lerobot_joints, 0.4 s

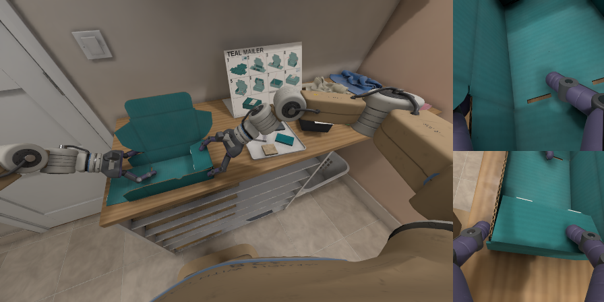R joints 81 38 -87 103 -43 5 142, 423 -45 65, 11 74 -67, 96 9 26, 82, tips 0 -49 147, 0 49 147. L joints 69 40 -77 71 -49 32 106, 487 146 23, 9 -84 -54, -94 11 -33, 54, tips 0 27 144, 0 -44 147. Torso joints 465. Base. Camera 99 -22 481, 63 -18 -76, -28 -96 0
{"right_j1.pos": 80.6, "right_j2.pos": 37.7, "right_j3.pos": -86.6, "right_j4.pos": 103.1, "right_j5.pos": -42.7, "right_j6.pos": 5.4, "right_j7.pos": 141.7, "right_grip.pos": 65, "right_thumb_x.pos": 0.0, "right_thumb_y.pos": -49.5, "right_thumb_z.pos": 146.6, "right_index_x.pos": 0.0, "right_index_y.pos": 49.2, "right_index_z.pos": 147.0, "left_j1.pos": 69.3, "left_j2.pos": 40.2, "left_j3.pos": -77.1, "left_j4.pos": 70.5, "left_j5.pos": -48.7, "left_j6.pos": 32.4, "left_j7.pos": 105.8, "left_grip.pos": 43, "left_thumb_x.pos": 0.0, "left_thumb_y.pos": 26.8, "left_thumb_z.pos": 143.6, "left_index_x.pos": 0.0, "left_index_y.pos": -43.9, "left_index_z.pos": 146.6, "t1.pos": 464.7, "forward.pos": 0.0, "left.pos": 0.0, "turn_left.pos": 0.0}

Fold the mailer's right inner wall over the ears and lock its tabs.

{"right_j1.pos": 80.6, "right_j2.pos": 37.6, "right_j3.pos": -86.6, "right_j4.pos": 103.0, "right_j5.pos": -42.7, "right_j6.pos": 5.5, "right_j7.pos": 141.7, "right_grip.pos": 46, "right_thumb_x.pos": 0.0, "right_thumb_y.pos": -42.5, "right_thumb_z.pos": 146.5, "right_index_x.pos": 0.0, "right_index_y.pos": 38.4, "right_index_z.pos": 146.9, "left_j1.pos": 68.7, "left_j2.pos": 40.3, "left_j3.pos": -77.2, "left_j4.pos": 70.9, "left_j5.pos": -48.3, "left_j6.pos": 31.7, "left_j7.pos": 105.5, "left_grip.pos": 65, "left_thumb_x.pos": 0.0, "left_thumb_y.pos": 69.8, "left_thumb_z.pos": 140.5, "left_index_x.pos": 0.0, "left_index_y.pos": -31.2, "left_index_z.pos": 146.6, "t1.pos": 464.4, "forward.pos": 0.0, "left.pos": 0.0, "turn_left.pos": 0.0}
